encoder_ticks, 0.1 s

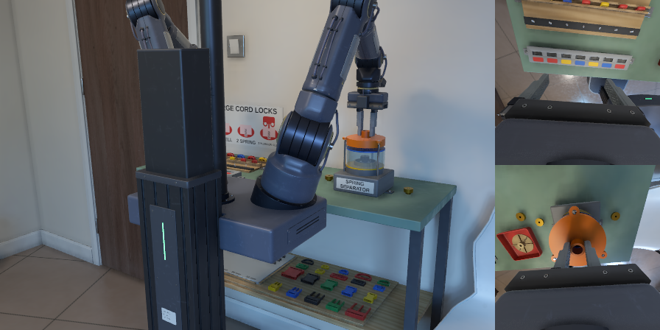R joints -23 23 -17 97 -15 64 13, 457 -195 181, 0 0 -100, 0 -100 0, 27. L joints 11 0 -16 106 -19 66 -20, 332 415 197, 0 0 -100, 0 -100 0, 110. Torso joints 479. Base. Camera -914 -741 442, 78 57 -24, 58 -81 -2
1790,2310,1850,3148,1880,2779,2201,27,2172,2053,1869,3249,1827,2800,1821,110,479,0,0,2048

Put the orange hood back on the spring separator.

1793,2314,1850,3152,1880,2770,2200,16,2172,2053,1869,3249,1827,2800,1821,110,479,0,0,2048
